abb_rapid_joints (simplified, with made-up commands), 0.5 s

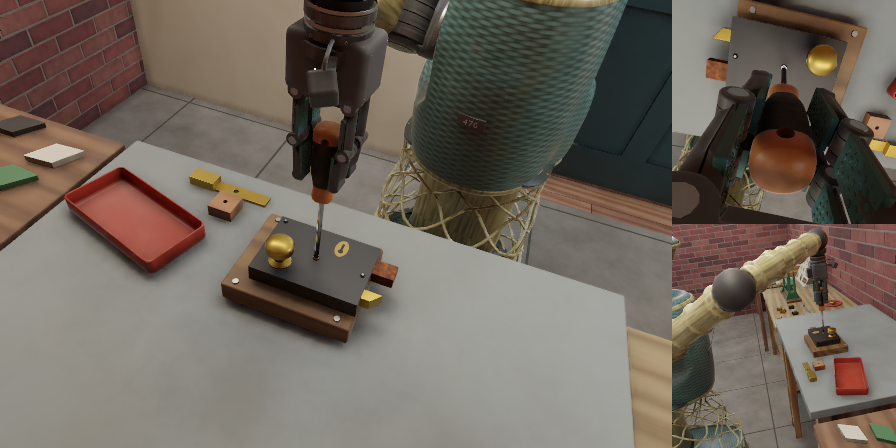R joints 125 30 78 91 -61 -95 -124, 731 -54 216, 2 -1 -100, 7 -100 1, 30. Torso joints 435. Camera 1107 143 540, -65 -30 -70, -49 87 8
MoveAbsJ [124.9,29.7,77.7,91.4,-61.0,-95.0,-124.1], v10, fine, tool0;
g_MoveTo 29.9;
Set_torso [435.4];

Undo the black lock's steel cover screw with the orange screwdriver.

MoveAbsJ [120.5,30.6,83.7,91.3,-63.8,-98.3,-167.1], v50, fine, tool0;
g_MoveTo 0.8;
Set_torso [433.8];
